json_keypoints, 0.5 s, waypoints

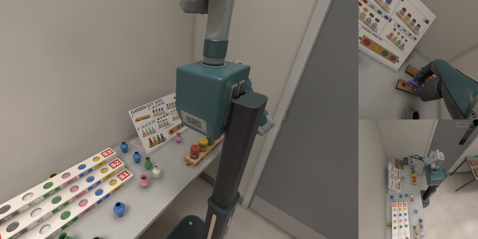R 331 -452 156, 9 0 -100, 99 -5 9, 2, tips 15 38 124, 23 55 125, 7 54 125, -10 42 56, -22 42 51. Base. Camera -242 503 780, 55 -65 -53, -75 -66 3
{"arm": {"points": [319.4, -452.3, 275.9, 319.8, -451.4, 155.4, 341.4, -452.5, 157.4], "thumb": [15.0, 38.0, 124.1], "index": [23.2, 55.1, 125.2], "middle": [6.6, 54.4, 125.3], "ring": [-10.3, 42.0, 56.3], "little": [-21.8, 41.8, 51.0]}, "base": [0.0, 0.0, 0.000]}

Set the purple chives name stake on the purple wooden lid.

{"arm": {"points": [203.9, -433.3, 309.6, 205.2, -432.3, 189.2, 225.1, -433.2, 191.1], "thumb": [17.0, 57.3, 116.7], "index": [21.4, 45.5, 121.4], "middle": [5.6, 45.0, 120.6], "ring": [-10.6, 42.3, 56.1], "little": [-21.4, 41.8, 50.7]}, "base": [0.0, 0.1, 0.000]}
